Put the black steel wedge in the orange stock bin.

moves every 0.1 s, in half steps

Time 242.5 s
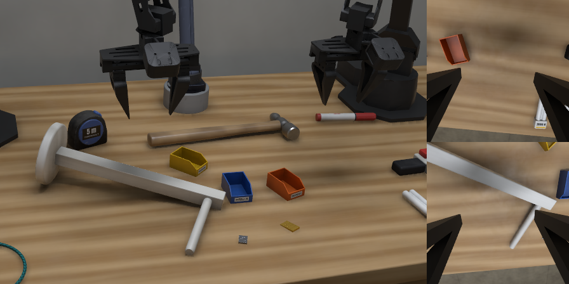C528 R482627507499600501596501530066 L567627533501600502596499529066

R502484498499500496500 L498484498496500501500
R510492512497508495500 L508484501
R525504531497522495486 L523482510
R540516553497534495500 L543480519
R547524569498540498500 L563470525
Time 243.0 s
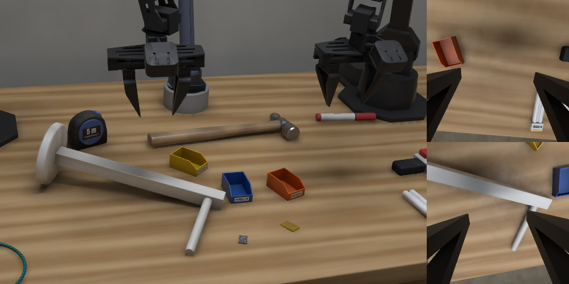C528 R486628511500600500599500516052 L570628535501600503596498528066

R551532573498542498500 L568466528
R551534571500544498500 L564468527
R551534569498544498500 L547472522
R551536569498544498500
R549536569498544498500
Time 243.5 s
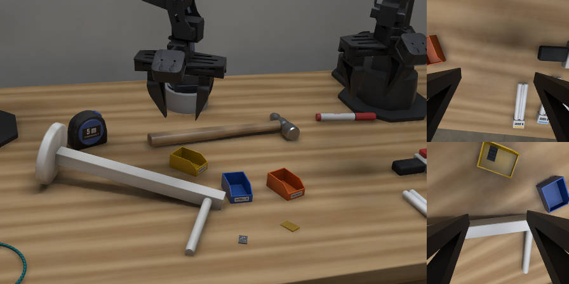C528 R495636526500600500598500482052 L580626539501600503596498529066

R548538567498544498500
R543546558498544498500
R539556547499544496500
R531564532499538496500
R519570517498528498500
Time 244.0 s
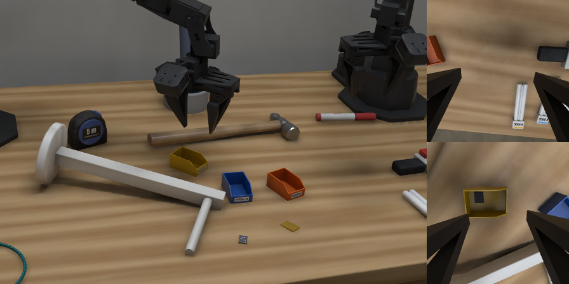C528 R502648536500600500588500453052 L580626539501600503596498529066

R511556508498518498500
R506534503
hold
hold
R502498500
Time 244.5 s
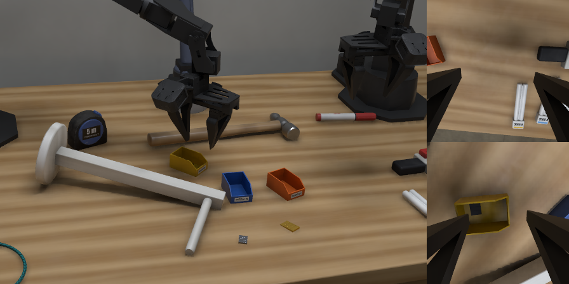C528 R503655537500600499585500448052 L580626539501600503596498529066

R500508498499498504500
R497520495498496510500
R497532495498494510500
R503536494
R509536497498498500500
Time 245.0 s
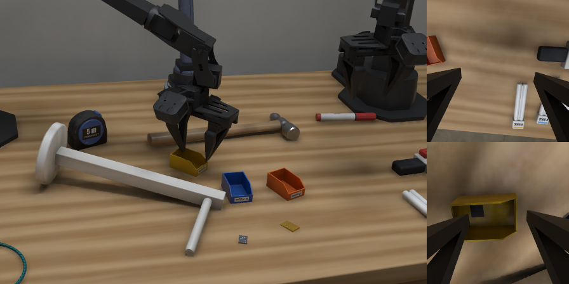C528 R502661536494600499586505450052 L580626539501600503596498529066

R509538497
R506534499
R504526501
R504514501
R502508500500500498475
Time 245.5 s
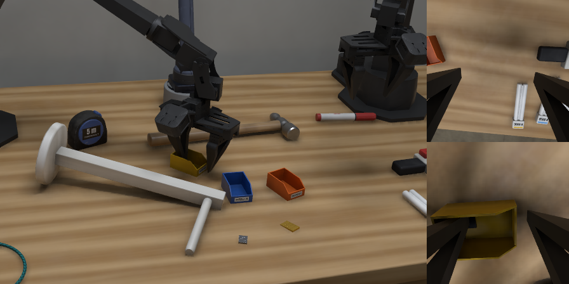C528 R503666536495600499586504450053 L580626539501600503596498529066

hold
R500508502500500500500
hold
hold
hold
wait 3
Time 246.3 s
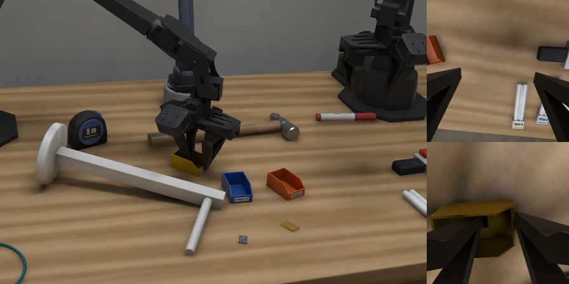C528 R503666535496600499586503449029 L580626539501600503596498529066

R495508503500500502503
R498494502
R502470500
R504442501
R510414500
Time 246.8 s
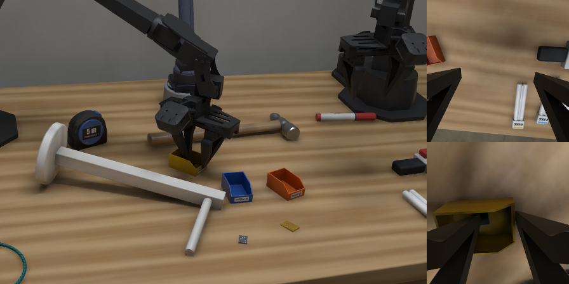C528 R502664536492600499586506449032 L580626539501600503596498529066

R510394500
R508376501
R499394506498498489492
R488436512
R486480514
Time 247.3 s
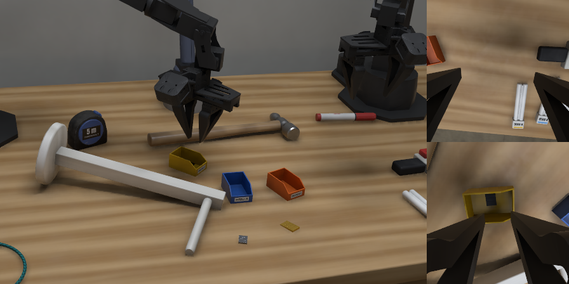C528 R500652536492600499586506450024 L580626539501600503596498529066

R488516512
R497520506
R504506503
hold
R504490501
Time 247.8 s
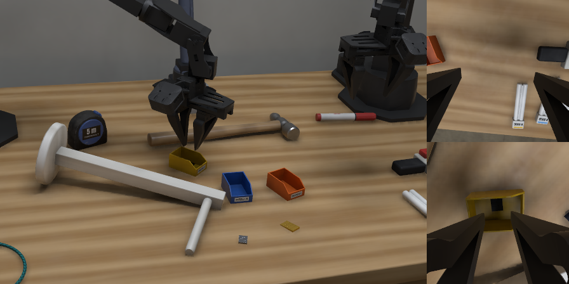C528 R499657537494600499586505450024 L580626539501600503596498529066

hold
R502490500
R500494498501500496500
R500506498503500496500
R500520498
R503534496
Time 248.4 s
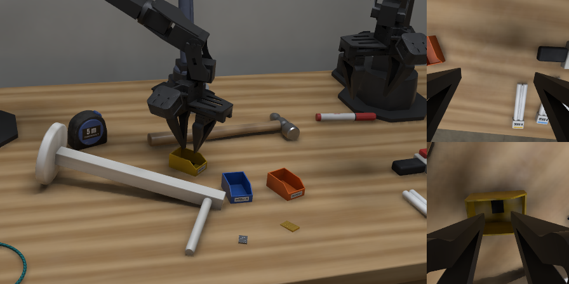C528 R499659538494600500587505450024 L580626539501600503596498529066

R503542496
R502540498
R502532498
R502522498
hold
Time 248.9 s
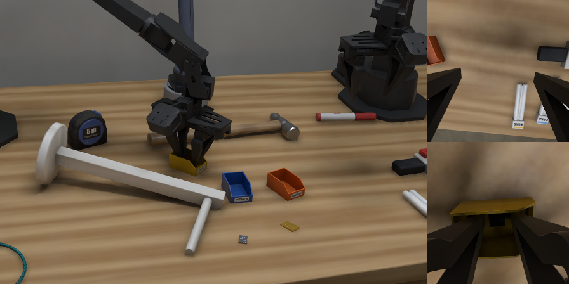C528 R499667537495600500587505450024 L580626539501600503596498529066

hold
R502502498500500498477
hold
R500500500
hold
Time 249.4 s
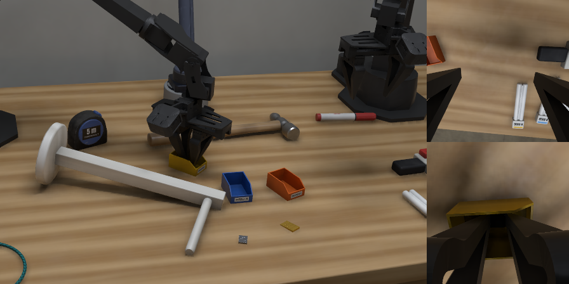C528 R499667537495600500587504450013 L580626539501600503596498529066

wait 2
R504470499
R509438497
R513396496499506496500
R526360490498512488500
R558354481495522479500
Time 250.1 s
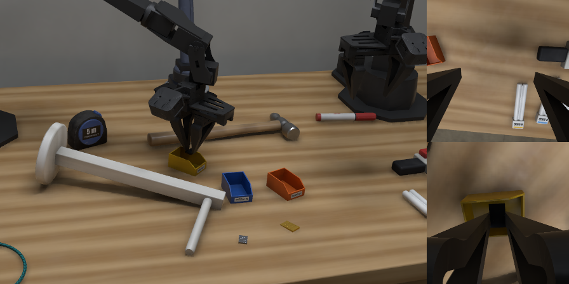C528 R500657537493600500585506447013 L580626539501600503596498529066

R590374468494530473500
R617410455495536469500
R631450447495540471500
R637478442495540471500
R641488442494540473500
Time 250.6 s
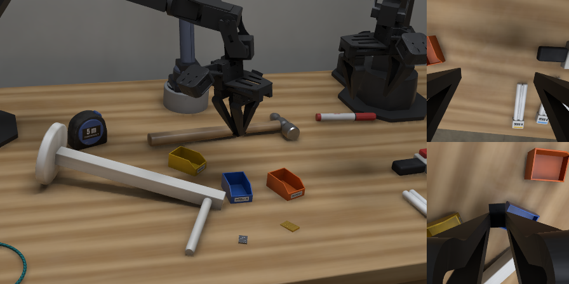C528 R523645529510599496568490427013 L580626539501600503596498529066

R637500444495538471500
R626512448494536473500
R599528456494530475500
R566536466495524481500
R540522478
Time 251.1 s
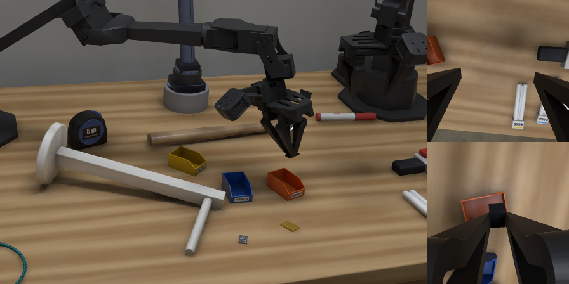C528 R543654521521597491548481414013 L580626539501600502596498529066

R525502486
hold
hold
R499492494496500497500
R486520498495498505500
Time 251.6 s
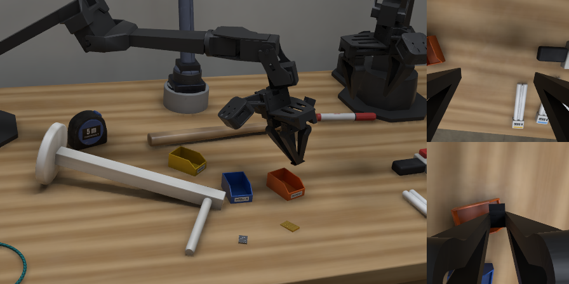C528 R544657520522597489547480414013 L580626539501600502596498529066

R482538499496498510500
R494528499
R502526500
R504542503
R506540503
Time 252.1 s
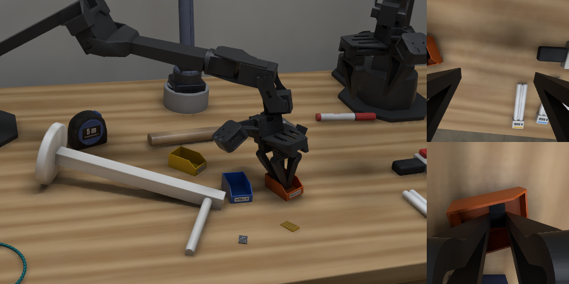C528 R542667520518598489548481415013 L580626539501600502596498529066

R506534503
R502532502
R497536504
R495538505
hold
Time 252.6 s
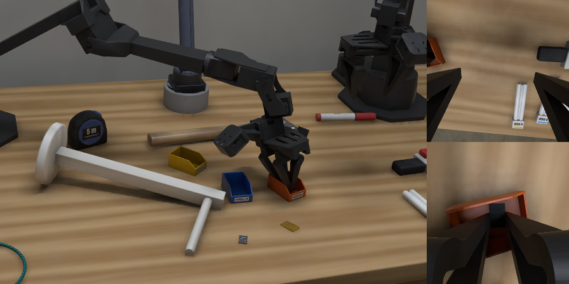C528 R544667520522597487548478415013 L580626539501600502596498529066

hold
R496518499501500504500
R503500496502500502510
R503496494500500502505
hold
R500496500500498500500
